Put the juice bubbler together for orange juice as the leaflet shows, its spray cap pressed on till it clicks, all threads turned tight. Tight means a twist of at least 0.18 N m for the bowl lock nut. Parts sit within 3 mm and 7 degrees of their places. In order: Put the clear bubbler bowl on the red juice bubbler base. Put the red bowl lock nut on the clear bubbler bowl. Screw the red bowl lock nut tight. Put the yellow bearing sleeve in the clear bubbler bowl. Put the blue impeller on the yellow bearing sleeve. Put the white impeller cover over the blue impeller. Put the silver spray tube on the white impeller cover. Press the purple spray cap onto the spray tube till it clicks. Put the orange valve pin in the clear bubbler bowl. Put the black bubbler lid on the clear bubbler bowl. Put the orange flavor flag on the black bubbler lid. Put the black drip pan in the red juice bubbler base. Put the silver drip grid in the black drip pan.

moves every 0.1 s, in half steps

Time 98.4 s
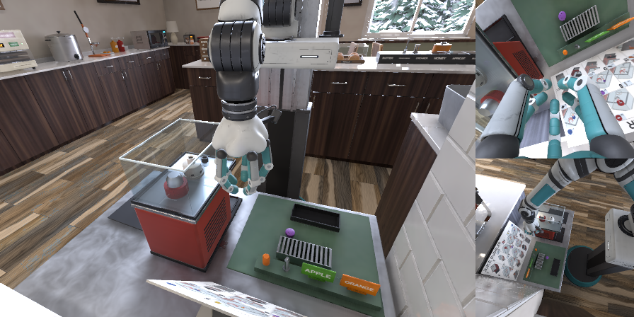C532 R500575341500600501478501402028t500478646i521493647m513518646r487517646l480494646e517438412

R555612481498496500500
R557610481498496500500
R562608484498496498500
R565606487498496498500
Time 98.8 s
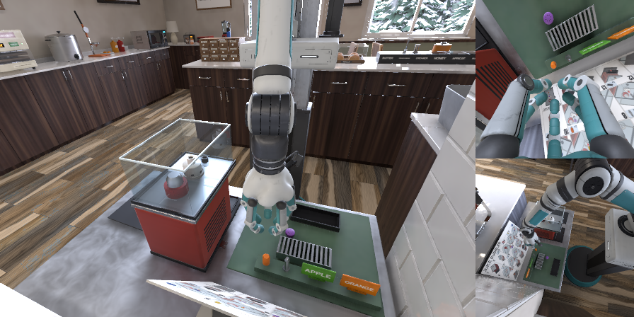C532 R513600337500600500481500402028t500478646i521493647m513518646r487517646l480494646e522455401

R563600490498496500500
R559590491498496500500
R546568494500496500500
R528544496
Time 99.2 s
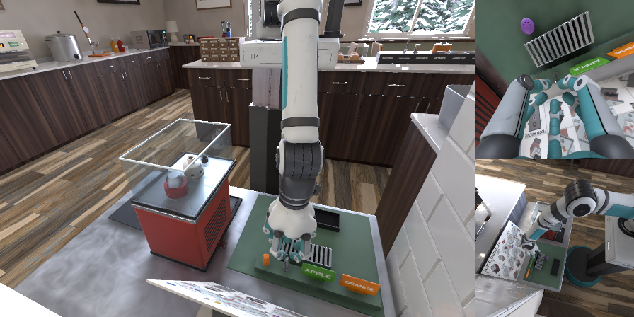C532 R525617334500600501484501401028t500478646i521493647m513518646r487517646l480494646e529471395

R512520499
hold
hold
hold
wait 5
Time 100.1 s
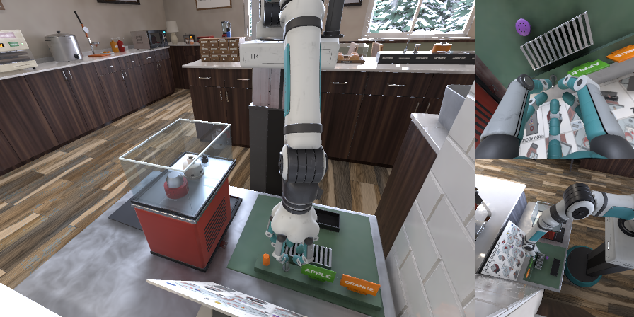C532 R526619334500600500484500401028t500478646i521493647m513518646r487517646l480494646e529474394

R496500501500488500500t500503500i497501500m499498500r502498500l502500500
R494506501500476500500t500503499i494502498m497496498r503496498l505501498
R493514504500472498500t500501500i498501500m499499500r501500500l501500500
R495520503500474498500t500502499i497501498m499498499r501498499l502501499
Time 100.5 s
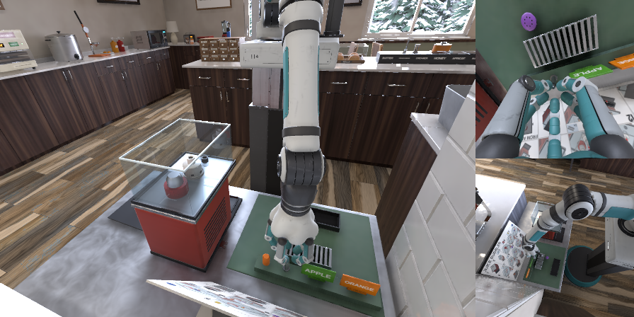C532 R525621334500600500498500400022t500480646i517494646m511515646r489515645l482494646e529475394

R497524503500484500500t500506497i492503495m495493496r505493496l508503496
R498530502t500502501i499500501m499499501r500499501l501500501
R498530502t500502502i500500502m499499502r501499502l501500502
R498524502t500498502i503499502m502502502r498502502l497499502
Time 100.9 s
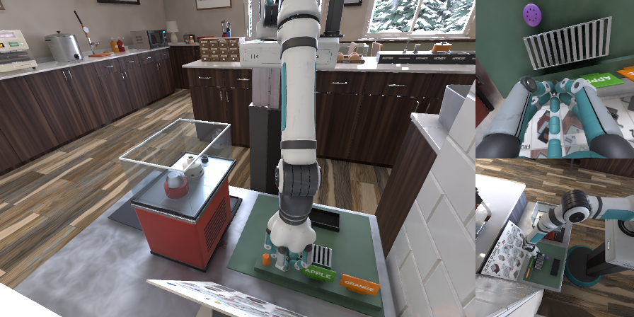C532 R525627334500600501505501400017t500483646i515495646m510513646r490513646l485495646e529481393

R498512502t500504498i494502497m496495497r504495497l506502497
Rt500501500i499500500m499499500r501499500l501501500
Rt500503499i497501499m498497499r502497499l503501499
Rt500506497i493502496m496494496r504494496l507502496
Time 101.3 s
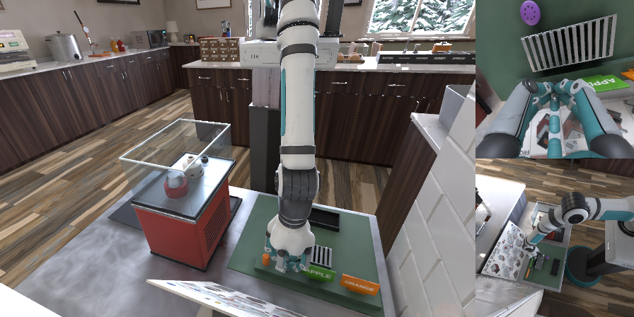C532 R524629334500600501505501400012t500485646i513496645m508511645r492511645l487496645e529483393

Rt500511494i487504492m492489492r508489492l514504492
Rt500511494i486505491m491488491r509488491l514505491
Rt500509495m492489492r508489492
Ri487504492
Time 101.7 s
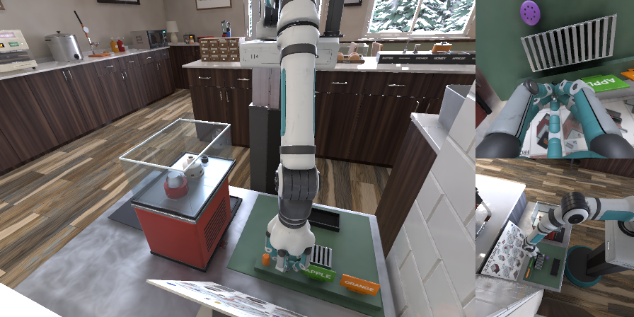C532 R524629334500600501505501400007t500488645i511496644m507509644r493509644l489497644e529483393

Rl513504492
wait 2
R498478502
R497454503
R488426511
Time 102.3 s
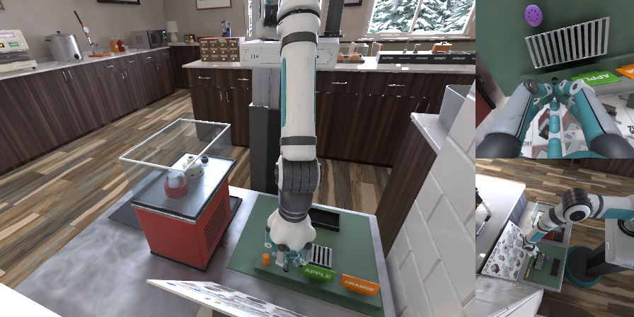C532 R524623334500600500505500400007t500488645i511496644m507509644r493509644l489497644e528479393

R476406520
R461394529
R451394538
R446394541
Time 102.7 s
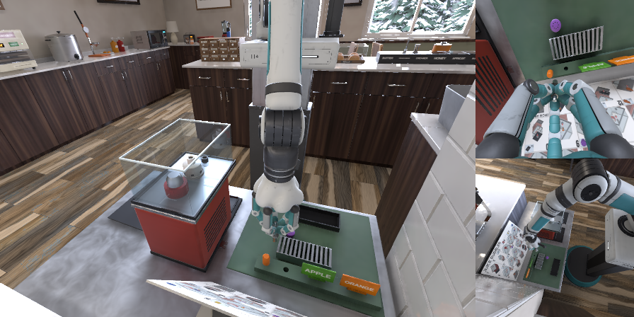C532 R516601341500600500505500400007t500488645i511496644m507509644r493509644l489497644e524458399

R446394541
R448394542
R446394543
R446394541
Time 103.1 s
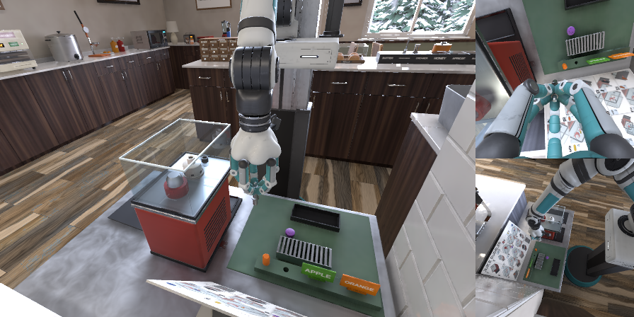C532 R504578350500600500505500400007t500488645i511496644m507509644r493509644l489497644e519439411

R448394541
R450394540
R449392538
R447394539
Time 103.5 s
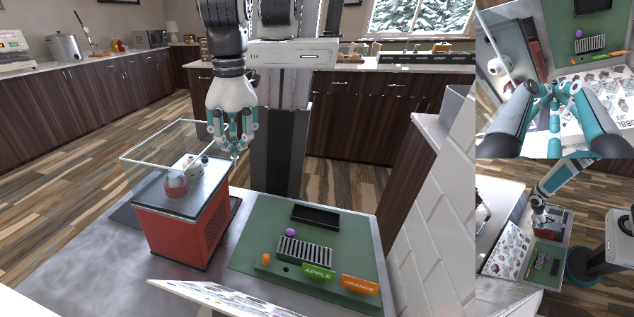C532 R494555358500600500505500400007t500488645i511496644m507509644r493509644l489497644e517424426

R442402544
R428430555
R416466564
R415514566
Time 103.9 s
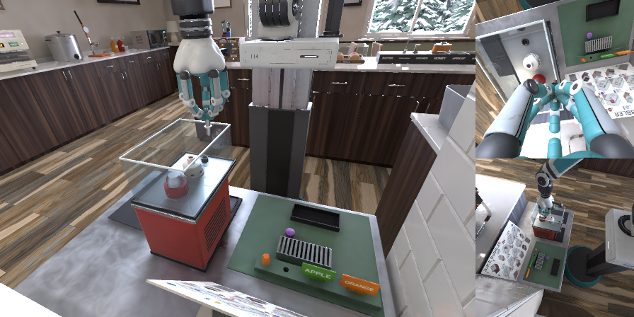C532 R478544370500600500505500400007t500488645i511496644m507509644r493509644l489497644e514416439

R419552561
R434576552
R448578541
R467564526
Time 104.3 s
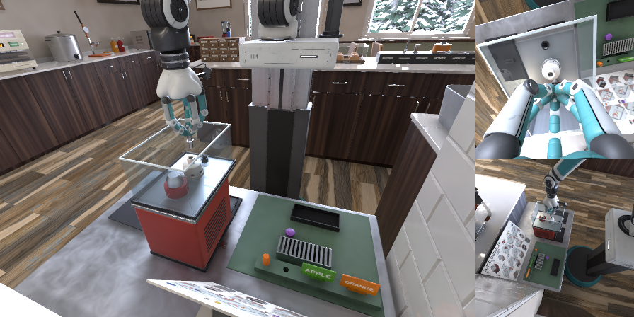C532 R465559380501600501505501400007t500488645i511496644m507509644r493509644l489497644e505421437

R485544514
R497522507
hold
hold
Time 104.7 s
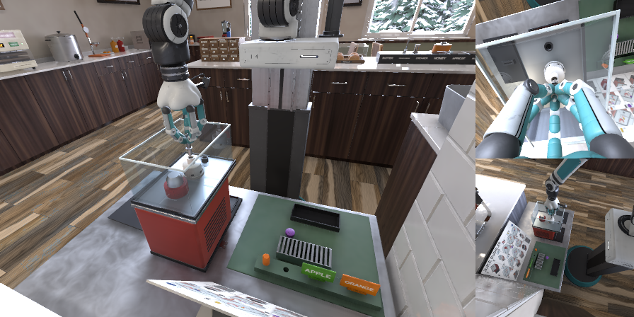C532 R464564381500600501505501400007t500488645i511496644m507509644r493509644l489497644e502423434

Rt500509494m493490493r507490493l513503492
hold
hold
R498500502
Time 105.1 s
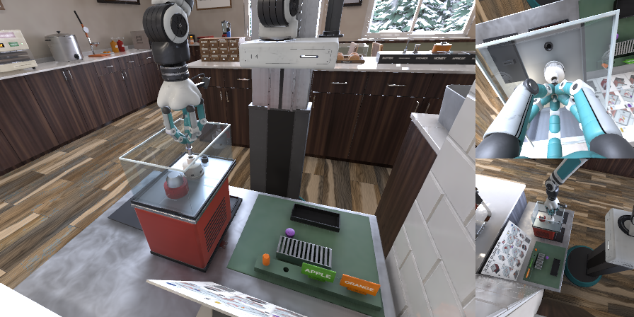C532 R464564381500600501505501400007t500488644i511496644m507509644r493509644l489496644e502423434

R498504502502500502500
R498506500504500501500
R500508500
R500510502502500500500
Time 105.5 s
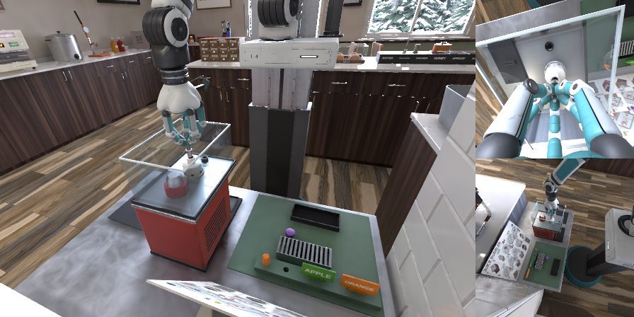C532 R464566381500600503505503400007t500488644i511496644m507509644r493509644l489496644e501425433

R501510504
R501510504
R500510502
R500510502
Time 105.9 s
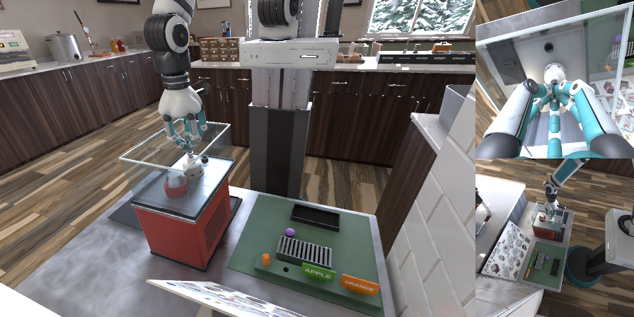C532 R464568381500600503505503400007t500488644i511496644m507509644r493509644l489496644e501426432

R500510502
R498510502
R498510502
R500506502
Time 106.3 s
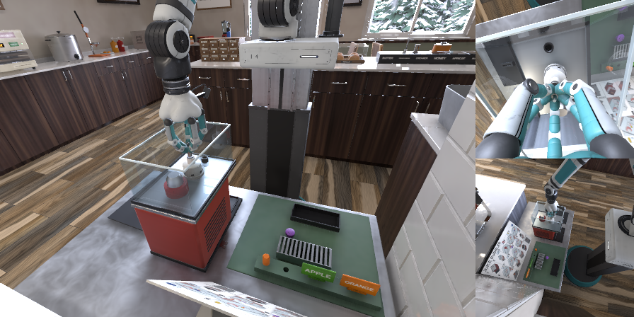C532 R463571381500600503505503400007t500488644i511496644m507509644r493509644l489496644e500427430

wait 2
Rt500509495l513504492
Rt500504498i494502497m497495497r503495497l506502497
R498498502t500499500i500500501m500500501r500500501l500500501
Ri501500500m500501500r500501500l499500500
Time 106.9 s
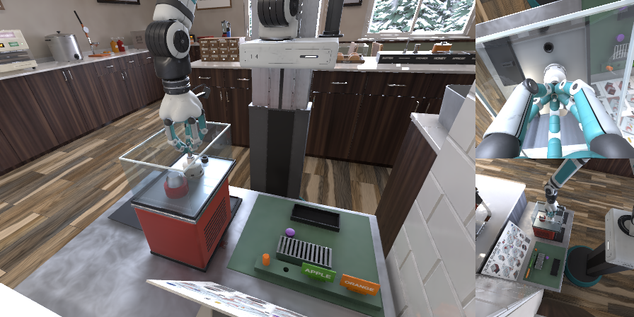C532 R463570381500600503505503400009t500487645i512496645m507510645r493510645l488496645e500427430

Rm500501499r500501499
Rt500500499i501500499m500501499r500501499l499500499
Rt500499499m501501499r499501499
Rt500497500i503499500m502502500r498502500l497499500
hold
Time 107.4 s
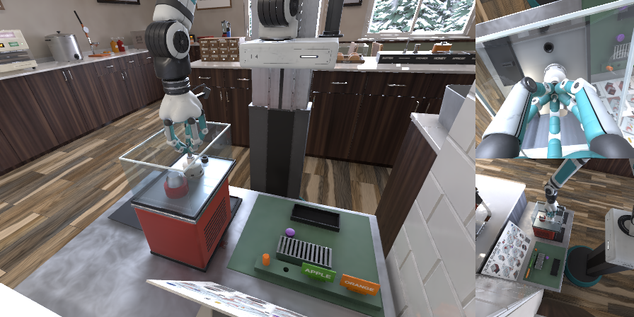C532 R463571381500600503505503400013t500485644i514496644m508511644r492511644l486496644e500428430

Rt500497501m502502501r498502501
R500494502t500496501i504499501m503504501r498504501l496499501
R500478502t500493502i508497502m505507502r495507502l492497502
R505456503t500490502i510497502m506509502r494509502l490497502
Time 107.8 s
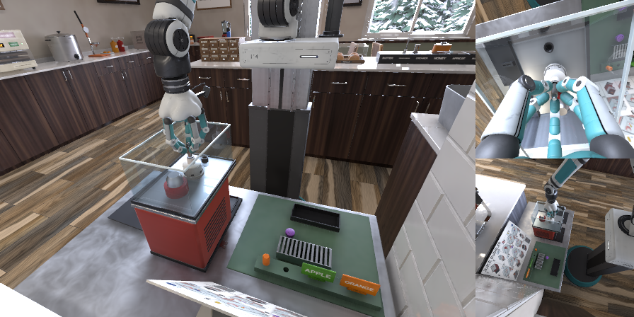C532 R463569381500600503505503400023t500480646i518494645m512516645r489516645l482494645e500426431

R522438499l492497501
R548430493t500496500r497504501
R581442488500498500500i502499500
R609464484498494500500
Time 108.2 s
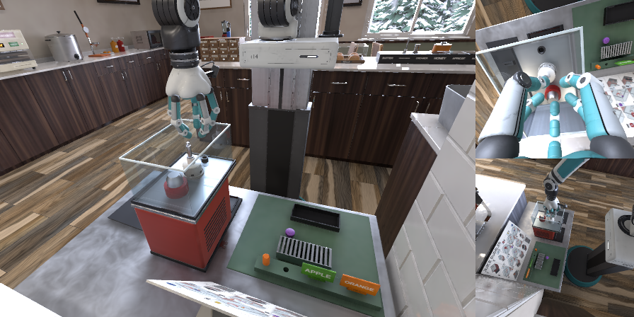C532 R473556379500600503505503400039t500473647i526492646m516522647r484522647l474491646e509418437

R621488481494486501500
R621510483492478502500
R604544487490472502500
R584576489488470503500
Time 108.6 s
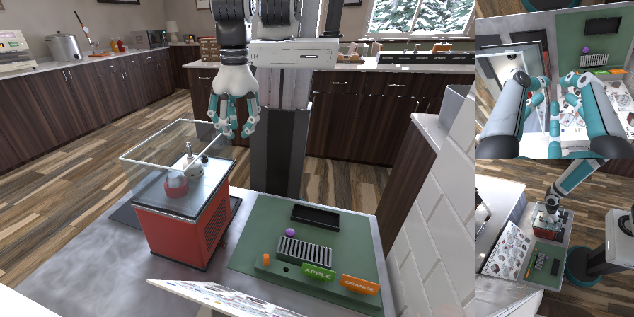C532 R498558374497600498520498402039t500473646i526491646m516522647r484522647l474491646e520416436

R566600491487468505500
R558610493487468505500
R554614496486468503500
R551608497486470501500
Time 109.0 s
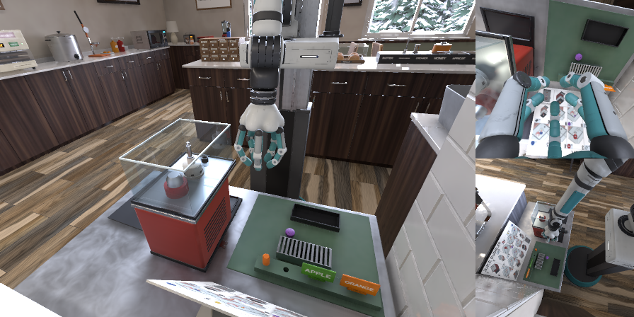C532 R512581372495599488542491410039t500473646i526491646m516522647r484522647l474491646e523426421

R536580498489476498500
R524552499494484499500
R516538500494490499500
R516536500494490501500
